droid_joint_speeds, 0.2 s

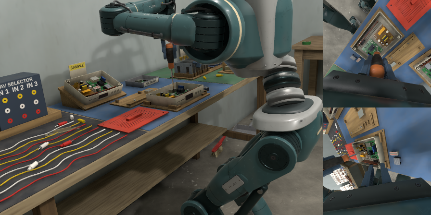R joints 92 80 -97 127 -60 57 -144, 344 -187 118, 0 67 -75, -1 -75 -67, 20. L joints 98 11 -82 100 -80 97 -151, 372 -31 178, -1 -1 -100, 87 49 -2, 29. Torso joints 290. Base. Camera -381 975 376, 60 -74 -31, -79 -61 -8

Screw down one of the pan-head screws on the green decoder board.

[0.00, 0.00, 0.00, 0.00, 0.00, -0.01, 0.00, 0.82, 0.14, -0.01, -0.13, 0.00, 0.11, -0.12, 2.19, 1.00, 0.002, 0.000, 0.000, 0.00]
